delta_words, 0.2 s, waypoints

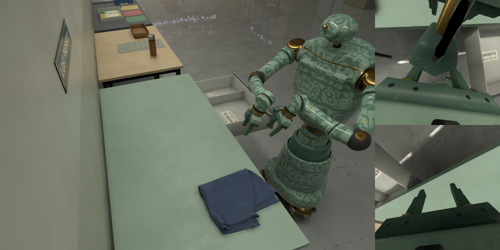R 282 874 1046, -34 93 10, -5 9 -99, 61. L 414 876 1036, -49 86 11, 5 -9 99, 61. Base. Camera 1791, -2 63 78, 100 3 0

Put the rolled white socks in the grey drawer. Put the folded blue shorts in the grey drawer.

R left 1 away 2 tipaway 0 L left 1 away 2 tipaway 0 B509504506
